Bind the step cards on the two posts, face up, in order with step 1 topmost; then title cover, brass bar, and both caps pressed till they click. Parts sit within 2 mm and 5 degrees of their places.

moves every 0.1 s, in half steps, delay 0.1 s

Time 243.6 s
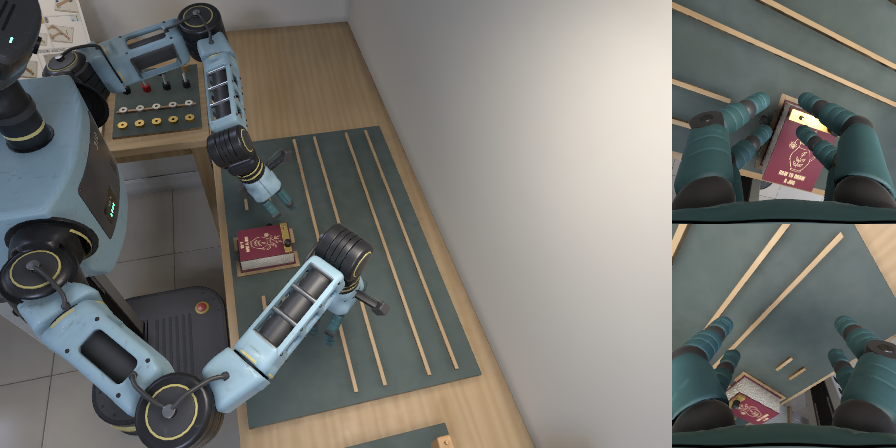C555 R515699332500600500448500415093t519445631i519555631m481555631r481445631e462655277 L481703399534593511558488420025t519521631i519479631m481480631r481521631e439640465

L488502512495454507500
L488502512495454507500
L488500510495452507500
L486500510495452507500
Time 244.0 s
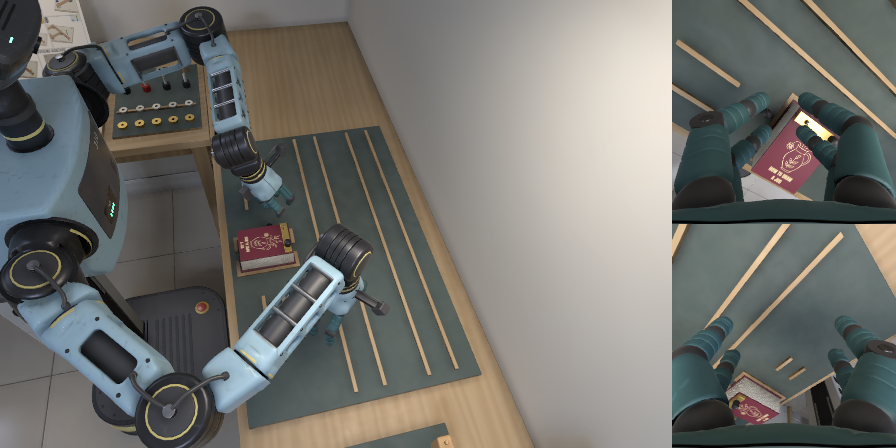C555 R515699332500600500448500415093t519445631i519555631m481555631r481445631e462655277 L480704401526595516578489439025t519521631i519479631m481480631r481521631e440641464

L486500510495452507500
L486502510494452509500
L486502510494452509500
L486500510495452507500
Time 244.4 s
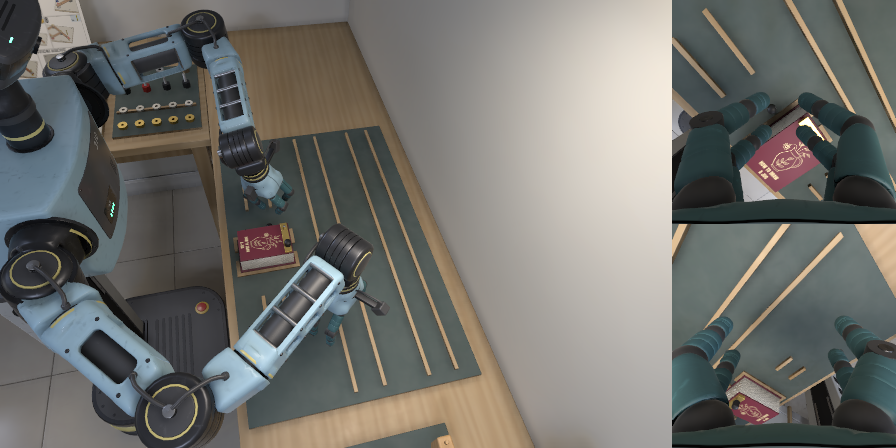C555 R515699332500600500448500415093t519445631i519555631m481555631r481445631e462655277 L477704402517597519593491464025t519521631i519479631m481480631r481521631e440642463

L486500508495452507500
L486500508495452507500
L484500507495452507500
L484500507495452507500
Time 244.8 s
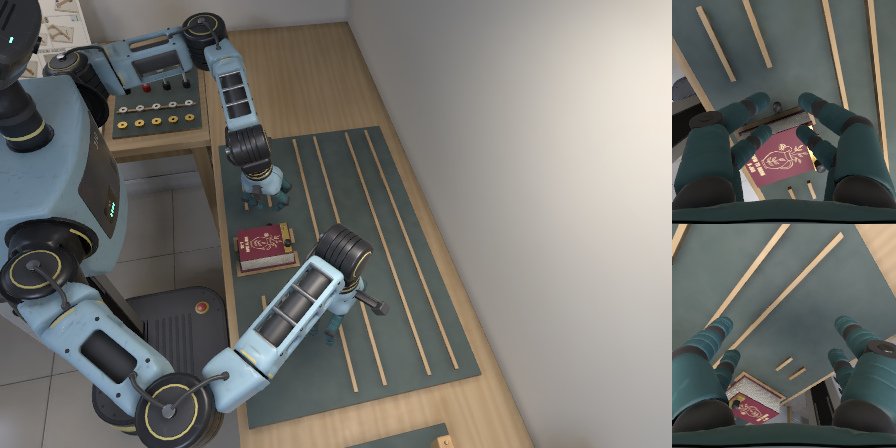C555 R515699332500600500448500415093t519445631i519555631m481555631r481445631e462655277 L475704404507598520600495492025t519521631i519479631m481480631r481521631e441643463

L486500508495452507500
L486500508495456507500
L491500507497468506500
L493500503
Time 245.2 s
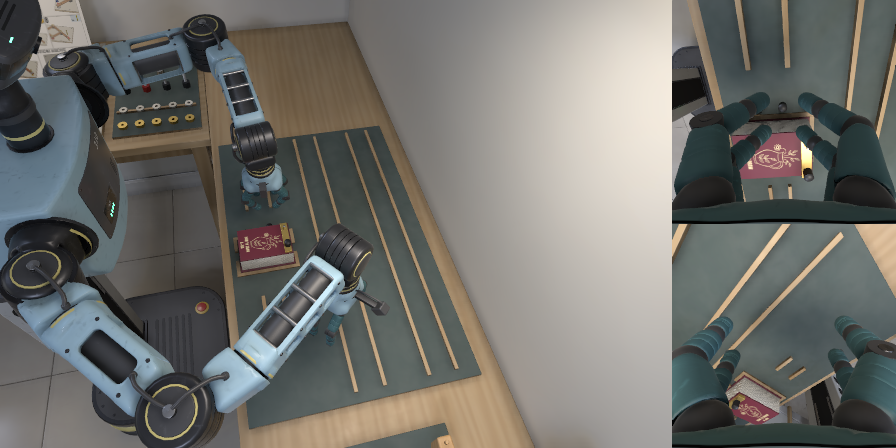C555 R515699332500600500448500415093t519445631i519555631m481555631r481445631e462655277 L473704405497598517598499519025t519521631i519479631m481480631r481521631e440645463

hold
hold
hold
L496518501
L496538499
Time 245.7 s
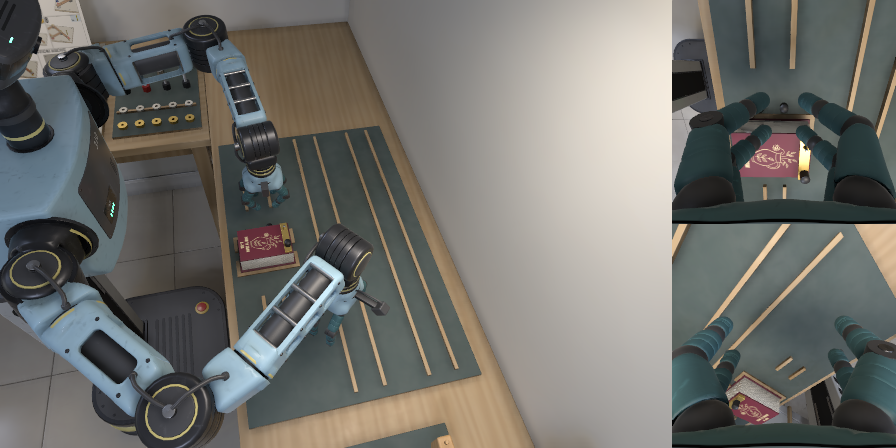C555 R515699332500600500448500415093t519445631i519555631m481555631r481445631e462655277 L473704405496598517597500523025t519521631i519479631m481480631r481521631e440645463

L496560499
L498572500
L498574502
L498566502
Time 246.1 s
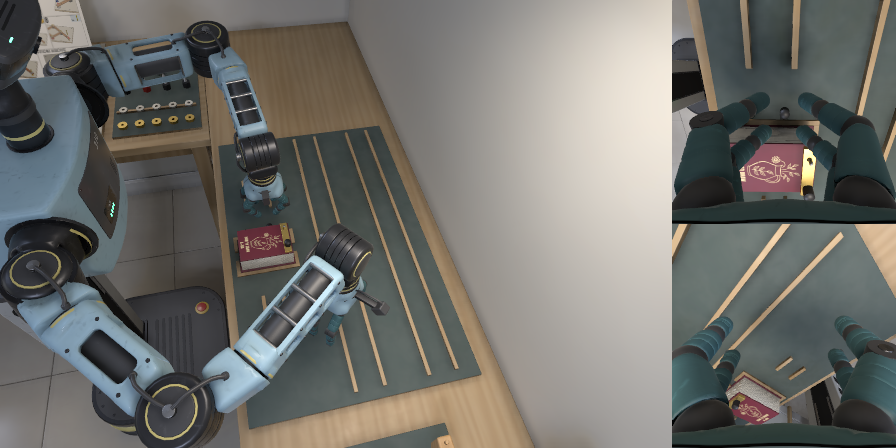C555 R515699332500600500448500415093t519445631i519555631m481555631r481445631e462655277 L472713404495598517597500523025t519521631i519479631m481480631r481521631e441649463

L498554502
L496542501
L496526501
hold
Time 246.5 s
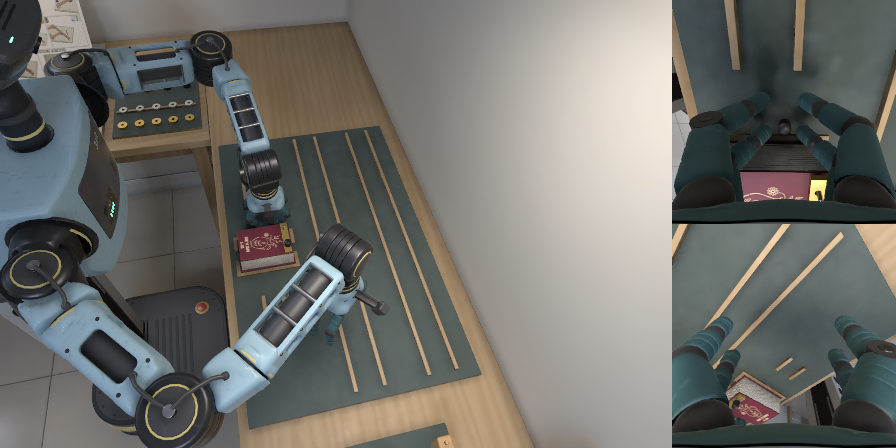C555 R515699332500600500448500415093t519445631i519555631m481555631r481445631e462655277 L472723405495598517597501523025t519521631i519479631m481480631r481521631e441654462

hold
hold
Lt500495500i500505500m500505500r500496500
hold
Lt500495500m500505500r500496500
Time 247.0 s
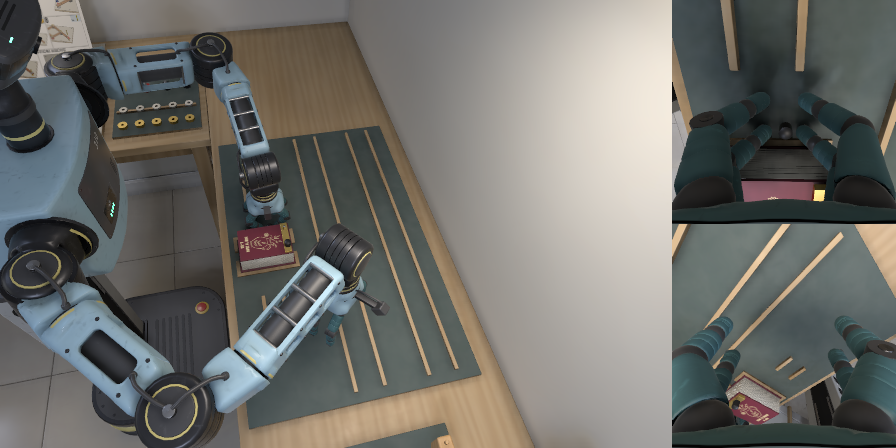C555 R515699332500600500448500415093t519445631i519555631m481555631r481445631e462655277 L472725405496598517597500523024t519520631i519480631m481480631r481520631e441655462

Lt500495500i500505500m500505500r500496500
Lt500496500i500505500m500505500r500496500
Lr500496500
Lt500498499i500501499m500502499r500498499
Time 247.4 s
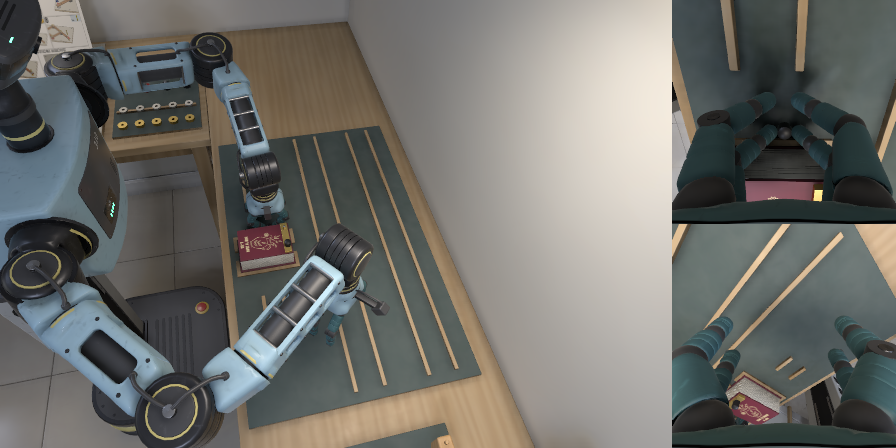C555 R515699332500600500448500415093t519445631i519555631m481555631r481445631e462655277 L472725405496598517597500523011t519513631i519486631m481486631r481516631e441655462

Lt500496498i500505498m500507497r500494498
Lt500493497i500509496m500512495r500489496
Li500510495m500513494r500488495
Lt500496498i500507497m500512495
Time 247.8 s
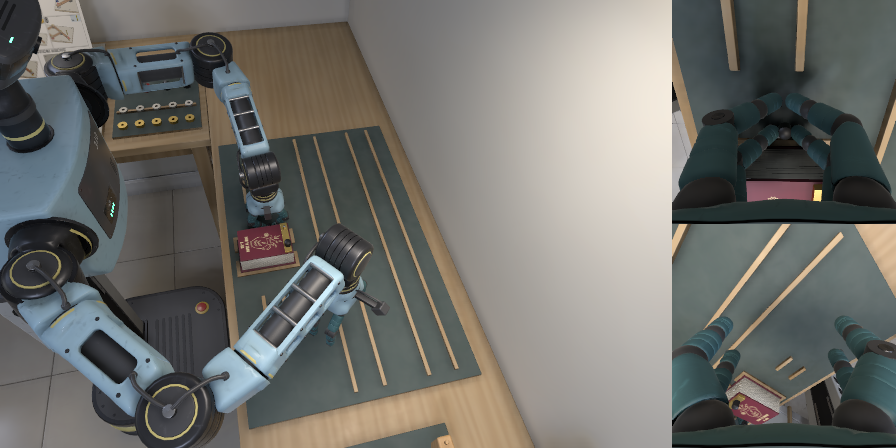C555 R515699332500600500448500415093t519445631i519555631m481555631r481445631e462655277 L472725405496598517597500523000t519508629i519492629m481488631r481514631e441655462

hold
Lt500503501i500496502m500503499r500497499
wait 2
L500480500t500498500i500503499m500509497r500491497e502484498
Re500496500 L500458500t500495498i500507497m500512495r500488495
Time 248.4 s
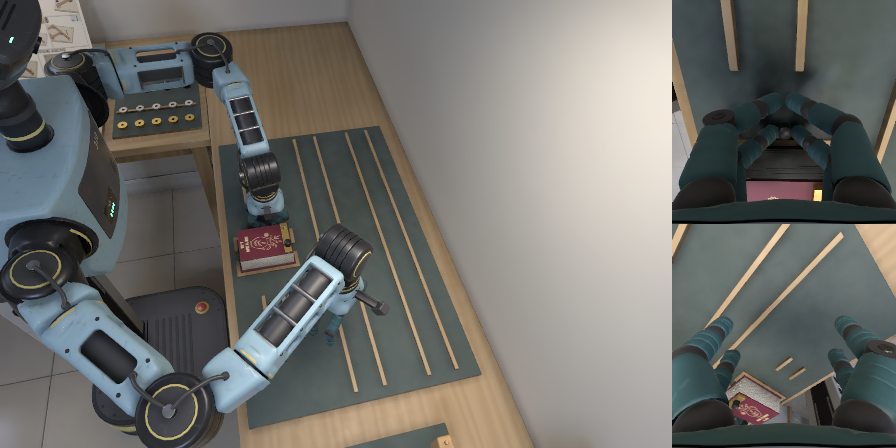C555 R515699332500600500448500415093t519445631i519555631m481555631r481445631e462655277 L472725405496598517597500523002t519509630i519491629m481487631r481515631e441655462

L498428502
L498408500
L505400493t500503501i500496501m500503499r500497499
L518406481
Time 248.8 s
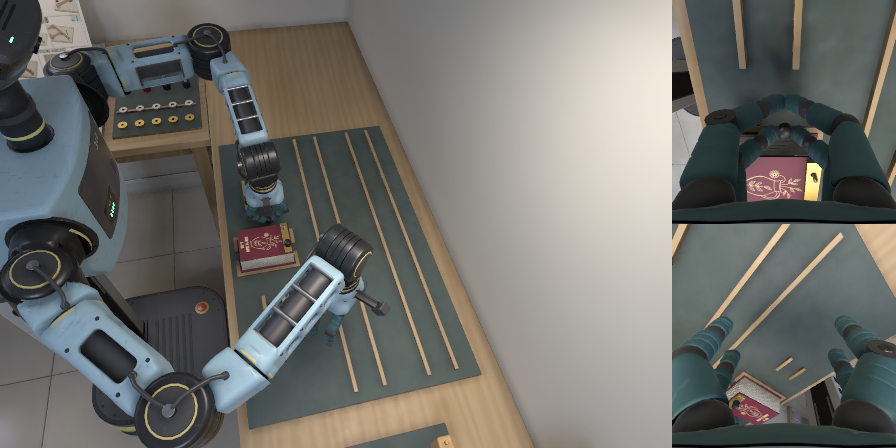C555 R515699332500600500448500415093t519445631i519555631m481555631r481445631e462654277 L472715404496598517597500523000t519507629i519494628m481488631r481514630e441649463

L542438457
L560476437t500499499i500502499m500508496r500492497
L555512441t500495498i500507497m500512495r500488495
L540530456
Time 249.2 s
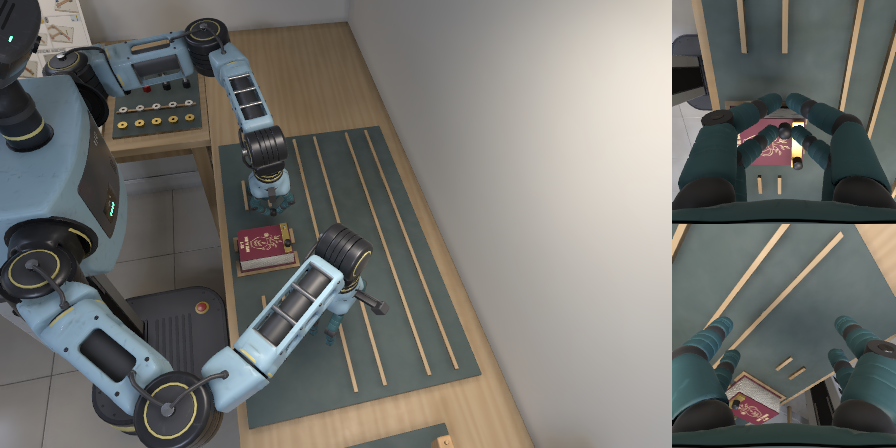C555 R514699332500600500448500415093t519445631i519555631m481555631r481445631e462654277 L478703399495598517597501523002t519509629i519491629m481488631r481515631e443644456

L518526479t500497499
L505516493t500501500i500501500m500507497r500492497
Lt500503501i500496502m500503499r500497499
hold
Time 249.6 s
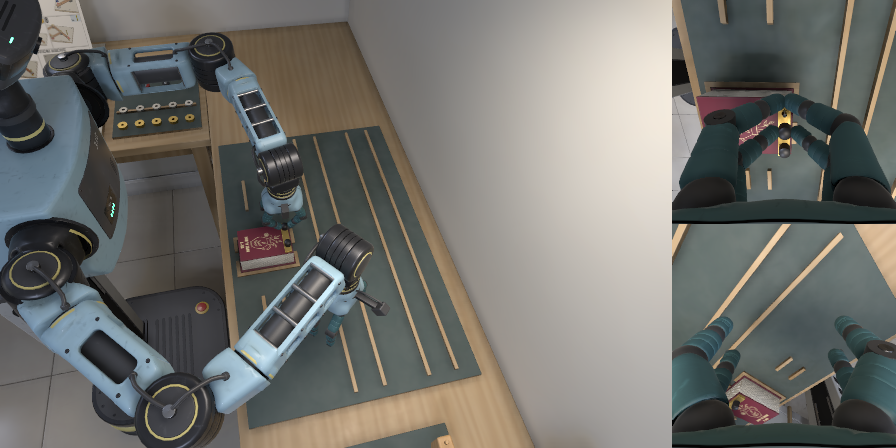C555 R515699332500600500448500415093t519445631i519555631m481555631r481445631e462654277 L484707393495598517597501523000t519507629i519494628m481488630r481514630e446646448

Lt500501500i500498500m500505498r500495498
Lt500497499i500505498m500511496r500489496
Lt500495499i500507497m500512495r500488496
Lt500496499
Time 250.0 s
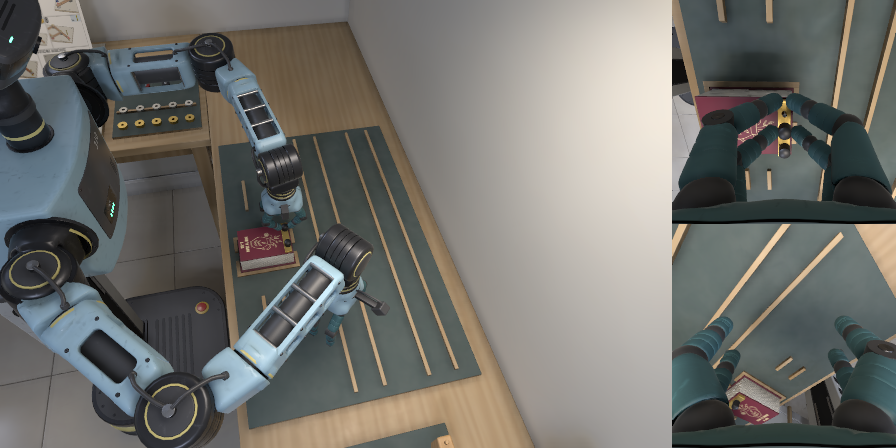C555 R515699332500600500448500415093t519445631i519555631m481555631r481445631e462654277 L484707393496598517597500523001t519509629i519492629m481488630r481515630e446646448

L496500510
L494500521t500503501i500496502m500503499r500497499
L492502525
hold
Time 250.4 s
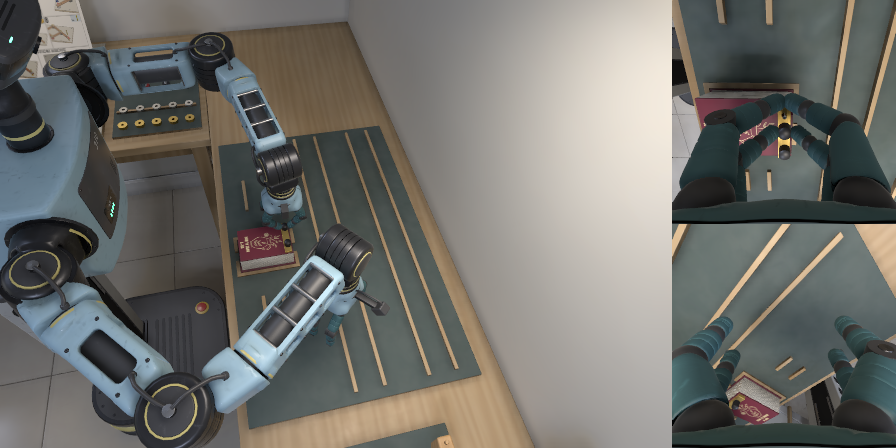C555 R515699332500600500448500415093t519445631i519555631m481555631r481445631e462654277 L483708394496598517597500523000t519507629i519493628m481488630r481514631e446646449

L494504509t500499499i500502499m500508497r500492497
L497506504t500495498i500507496m500512495r500488495
L498510502
L498510502t500497499i500505498
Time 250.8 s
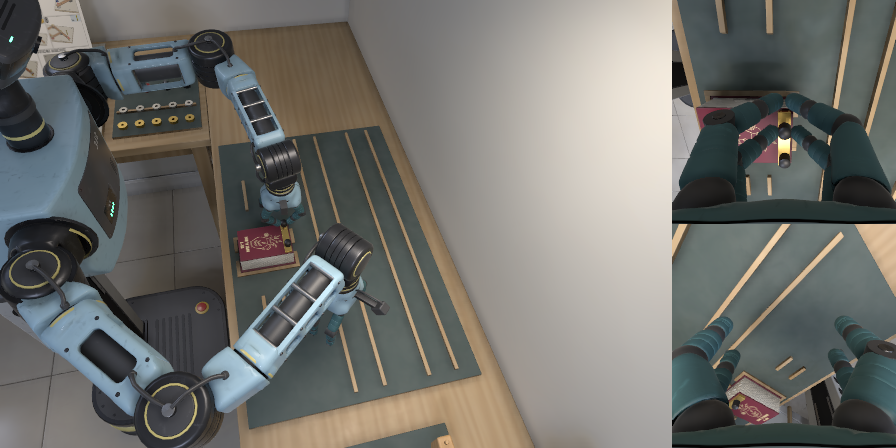C555 R515699332500600500448500415093t519445631i519555631m481555631r481445631e462654277 L483708396496598517597500523000t519508629i519493628m481488630r481514630e445646452

L498510502t500501500i500500501m500508497r500493497
Lt500503501i500496502m500503499r500497499
hold
Lt500501500i500499500m500505498r500494498
